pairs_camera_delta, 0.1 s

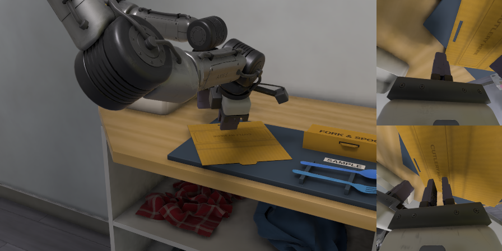R 89 -11 981, -7 64 76, 13 76 -63, 15. L 43 -56 1088, -1 91 40, 14 40 -91, 0. Base. Camera 421, 0 -93 -38

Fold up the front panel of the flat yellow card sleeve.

R: position x=+0 y=+2 z=+3 rotation rx=-0.1 ry=+0.1 rz=-0.4 grip=-15 | L: position x=+1 y=+7 z=+3 rotation rx=-0.1 ry=+0.1 rz=-0.2 grip=+1 | base forward=+0 left=+0 turn_left=+0.0
